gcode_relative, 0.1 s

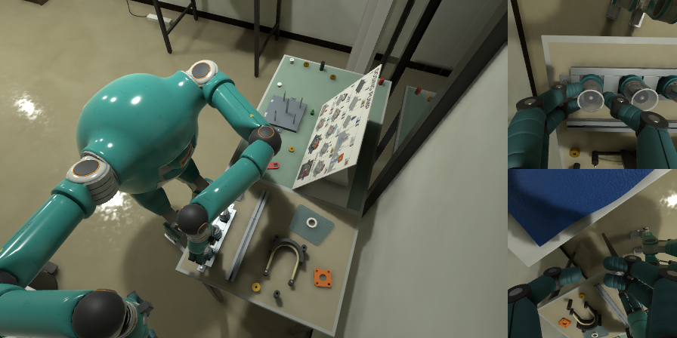R 459 -395 223, 0 0 -100, -96 28 0, 24, tips 0 -21 130, 12 20 131, -12 20 131. L 406 -170 63, -1 -1 -100, -21 98 -1, 23, tips 0 20 145, 12 -20 146, -12 -20 146. Base. Camera 675 -294 965, -30 41 -86, 81 58 0

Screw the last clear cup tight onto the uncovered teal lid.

T2 G91 G1 X0.0 Y0.0 Z0.0 A0.0 B0.0 C0.0 S25.2
T2 M100 (thumb) 0.0 3.2 1.0
T2 M100 (index) 0.0 -4.6 0.5
T2 M100 (middle) 0.0 -5.1 1.0
